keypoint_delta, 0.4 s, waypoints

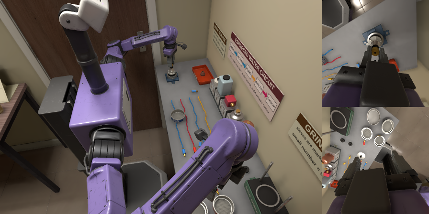R 115 566 230, 0 100 0, -69 0 -73, 94. L -1 771 1093, 0 100 0, 47 0 88, 23. Base. Camera 888, -6 73 68, 100 9 0

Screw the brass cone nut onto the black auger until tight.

R500500500 L500500500502500510499500490 B500500500
